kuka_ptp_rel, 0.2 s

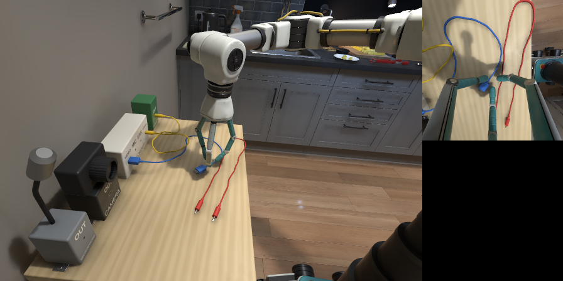R joints 80 45 -85 96 -99 86 85, 527 -149 32, 2 3 -100, -83 56 -1, 23, tips 0 -18 200, 16 9 200, -16 9 199. Torso joints 364. Camera 481 338 445, 9 -81 -58, -99 -15 6

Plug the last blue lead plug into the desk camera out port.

PTP_REL {A1 -0.43, A2 -1.09, A3 -0.17, A4 -1.36, A5 -0.39, A6 -0.47, A7 0.03}
GRIP(23.5)
